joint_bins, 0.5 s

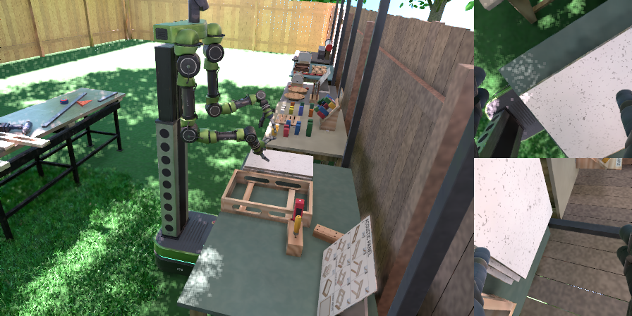R joints -17 -6 101 15 -68 -44, 525 27 1014, 54 77 -34, 9 35 93, 126, tips 0 -75 146, 12 73 146, -12 73 147. L joints 29 -4 113 36 -84 117, 465 357 1019, 11 5 -99, 80 -60 5, 126, tips 0 75 145, 12 -74 146, -12 -73 146. Torso joints 797. Base. Camera 659 -1783 1867, -17 87 -46, 97 22 6

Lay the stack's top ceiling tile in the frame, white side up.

133 129 123 119 138 55 255 128 128 128 128 128 128 128 128 128 128 126 120 124 142 144 255 128 128 128 128 128 128 128 128 128 128 128 128 128
